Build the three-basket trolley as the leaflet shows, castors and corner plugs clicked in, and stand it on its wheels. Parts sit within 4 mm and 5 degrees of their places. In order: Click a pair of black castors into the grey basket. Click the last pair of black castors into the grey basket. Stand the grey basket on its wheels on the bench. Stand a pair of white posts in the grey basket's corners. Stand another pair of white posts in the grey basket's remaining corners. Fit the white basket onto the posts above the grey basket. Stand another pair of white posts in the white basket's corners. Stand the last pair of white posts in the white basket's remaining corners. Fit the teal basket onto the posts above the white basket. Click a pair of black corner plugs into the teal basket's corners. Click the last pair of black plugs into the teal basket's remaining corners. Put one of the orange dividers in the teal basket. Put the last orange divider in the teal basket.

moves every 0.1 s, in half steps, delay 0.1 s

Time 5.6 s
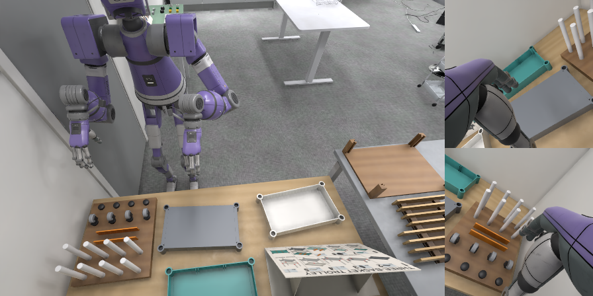C550 R375664380500600500503500400096t515488623i521606624m504606625r487607622e356674447 L469671376500600500497500600096t515512623i521394624m504394625r487393622e504662453

hold
Lm500502500
Li498500500m500519499r500511501
Li496500500m500544485r500542494
Li495500500m502556462r502564467
Lm502543456r503552448
Li498500500m502519468r503525455
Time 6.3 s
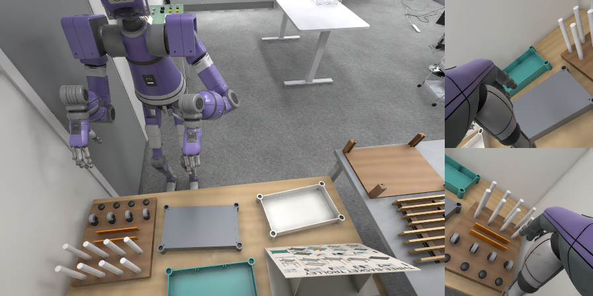C550 R375664380500600500503500400096t515488623i521606624m504606625r487607622e356674447 L469671376500600500497500600076t515512623i517395624m505447601r488448604e504662453

Lr501503475
Lm500501494r500500492
Lm500500495r500500496
Rm500498500
Ri498500500m500481499r500489501
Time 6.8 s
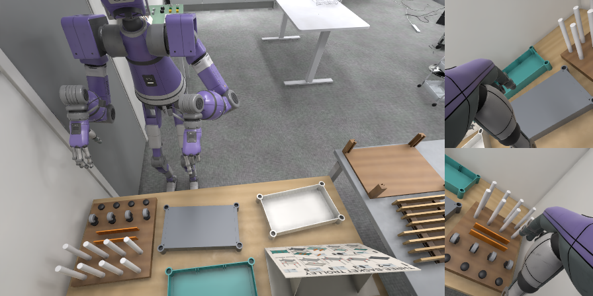C550 R375664380500600500503500400096t515488623i521606624m504606625r487607622e356674447 L469671376500600500497500600071t515512623i516395624m506457575r490460567e504662453

Ri496500500m500456485r500458494
Ri495500500m502444462r502436467
Rm502457456r503448447
Ri498500500m502481468r502476456
Rr501496478
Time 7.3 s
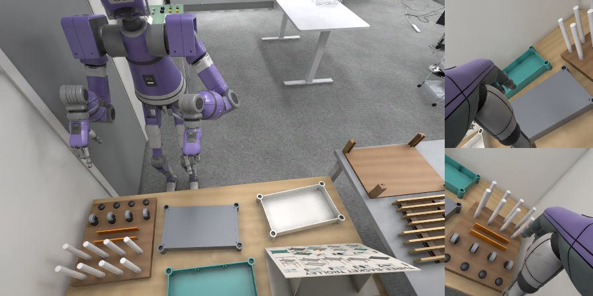C550 R375664380500600500503500400072t515488623i516604624m506545586r490540581e356674447 L469671376500600500497500600071t515512623i516395624m506456574r490460566e504662453

Rm500499494r500499493
Ri499499500m500500495r500500495
R504500493500496500500t500506501i499494501 L487500500498496499500t500494501i499505501
R509500484499490502500t500511501i500489501e487492488 L471500499495490496500t500489501i499511501
R509500484499490502500t500512501i500486501e483492486 L469500499493490496500t500488501i500511501
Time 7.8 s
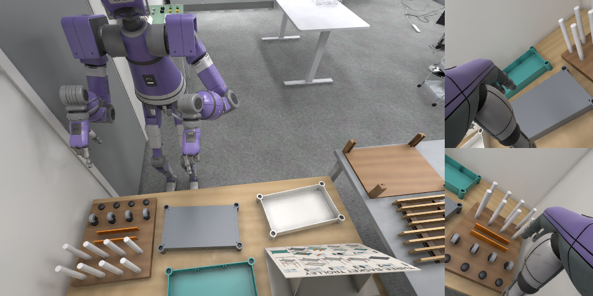C550 R375664379500600500505500400066t515491624i515601625m506544575r490540567e356674447 L467671376500600499495501600067t515509624i515398625m506456574r490460566e504662453

R503500490t500513500i500487500 L482500499t500487500i500512500
Rt500513500i500488500 Lt500487500i500513500
Rt500506500i500495500 Lt500494501i500506501
Rt500506500i500496500 L500500500t500498500i500502500
Rt500507500i500494500m500500499r500500499 Lt500498500i500502500 B501501498
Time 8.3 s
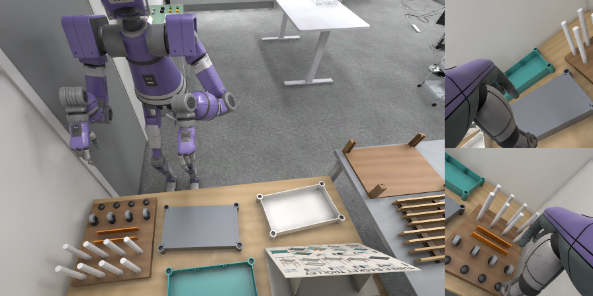C550 R376664377499600499508500400041t515508624i515584625m506544574r490540566e354673445 L464671376502600496492504600041t515492625i515414626m506456574r490460566e501664451

Rt500501500i500499500m501500500 Lt501480498i502520498m500500498r500500498 B506504488
Rt500503500i500497500 Lt502464493i503536493m500500497r500500497 B513510472
Rt500499500i500502500 Lt500501500i500498500m500500501r499500500 B521516455
Rr500500501 Lt499513501m500500502r500500501 B527521442
Rm499500500 Lr500500502 B532524433
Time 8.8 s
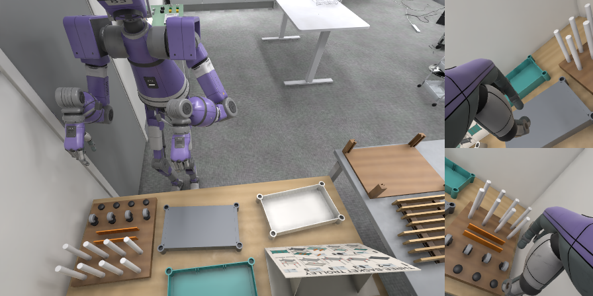C550 R371664375499600499499499400035t515512624i515581625m507544574r490540566e355673445 L459671366502600496501504600014t516474623i516432624m506457573r490460565e502664441

B535526427
B536526426
B533524431
B529521439
R498500502 B523518450
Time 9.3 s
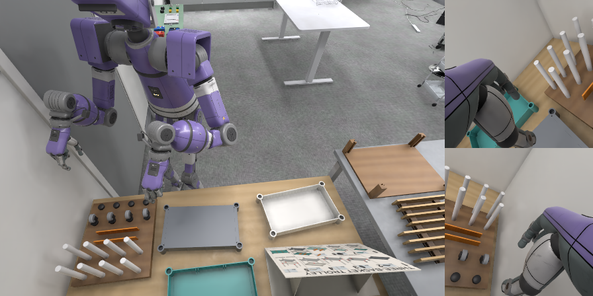C550 R358664371499600500474500403036t515511624i515582625m506544574r490540566e359673443 L440671340501600496526503597036t515489624i515418625m506456574r490460566e500664402

B517513463
B509507481
hold
hold
hold
